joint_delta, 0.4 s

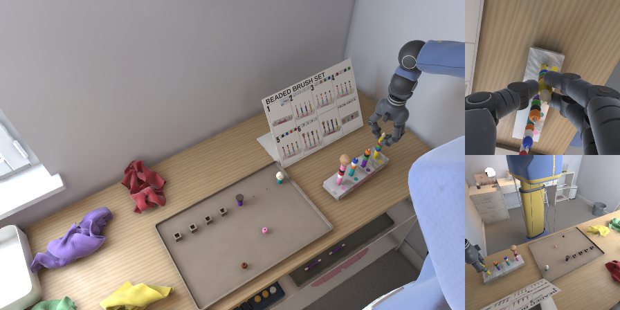R joints 51 86 -72 98 -69 -6 -86, 533 -741 158, 1 0 -100, -99 -12 -1, 5, tips 0 -15 175, 15 10 176, -15 14 177. Torso joints 883. Base. Camera 133 215 1258, 50 -36 -79, -64 -77 -6

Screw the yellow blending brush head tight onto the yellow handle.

R481502520501501500938495t500524487i500486493m500480491 B500500500
